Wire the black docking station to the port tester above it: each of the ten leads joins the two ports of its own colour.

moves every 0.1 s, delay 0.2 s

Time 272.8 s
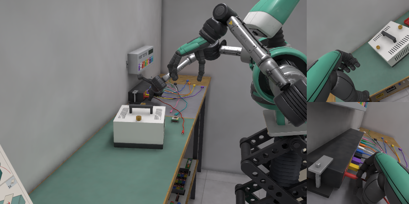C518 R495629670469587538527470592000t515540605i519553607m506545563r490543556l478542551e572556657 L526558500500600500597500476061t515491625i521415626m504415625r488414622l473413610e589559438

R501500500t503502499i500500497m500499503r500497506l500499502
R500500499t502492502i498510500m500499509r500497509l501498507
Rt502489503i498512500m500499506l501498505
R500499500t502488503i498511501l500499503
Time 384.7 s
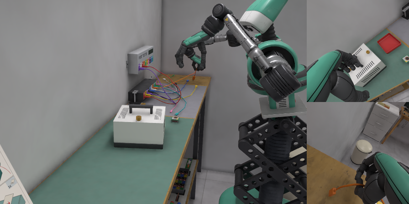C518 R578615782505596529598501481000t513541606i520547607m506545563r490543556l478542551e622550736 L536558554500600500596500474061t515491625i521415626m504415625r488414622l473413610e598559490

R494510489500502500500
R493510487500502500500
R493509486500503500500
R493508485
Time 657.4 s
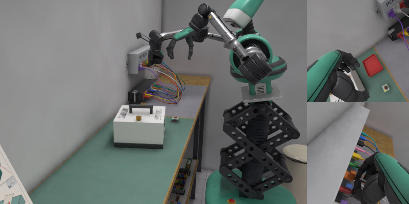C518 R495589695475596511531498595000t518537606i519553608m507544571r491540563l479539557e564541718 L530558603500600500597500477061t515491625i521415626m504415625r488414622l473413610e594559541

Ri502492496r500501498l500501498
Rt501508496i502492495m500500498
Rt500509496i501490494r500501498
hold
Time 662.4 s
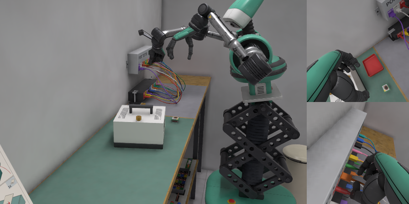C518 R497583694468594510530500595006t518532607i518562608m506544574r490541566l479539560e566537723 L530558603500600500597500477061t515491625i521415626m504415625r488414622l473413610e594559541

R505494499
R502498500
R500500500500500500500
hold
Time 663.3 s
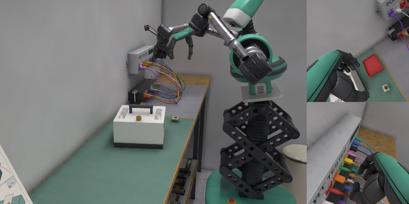C518 R501578693463592511528500596016t517525607i517569608m506544574r490541566l479539560e567532725 L530558603500600500597500477061t515491625i521415626m504415625r488414622l473413610e594558541

R517472496e513472499
R518474496t498493506e513474498
R514480497e511480498
R509488498
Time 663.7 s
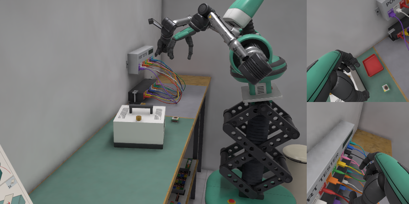C518 R507568692463592511528500596039t514510616i515584617m506544574r490541566l479539560e572522725 L530558603500600500597500477061t515491625i521415626m504415625r488414622l473413610e594558541

R503494499t501500500
hold
R500500500
hold
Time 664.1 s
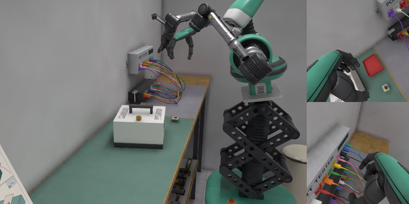C518 R509565691464593511528500596040t515509616i515584617m506544574r490541566l479539560e574519725 L530558603500600500597500477061t515491625i521415626m504415625r488414622l473413610e594559541

hold
hold
hold
hold
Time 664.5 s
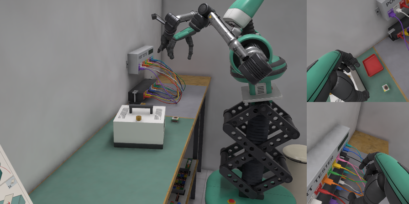C518 R509565691464593511528500596040t515509616i515584617m506544574r490541566l479539560e574519725 L530558603500600500597500477061t515491625i521415626m504415625r488414622l473413610e594559541

hold
hold
hold
hold
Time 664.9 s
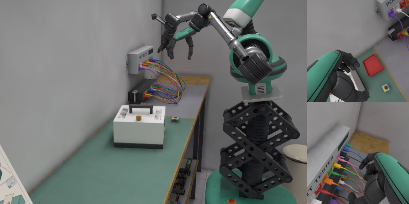C518 R509565691464593511528500596040t515509616i515584617m506544574r490541566l479539560e574519725 L530558603500600500597500477061t515491625i521415626m504415625r488414622l473413610e594559541

done
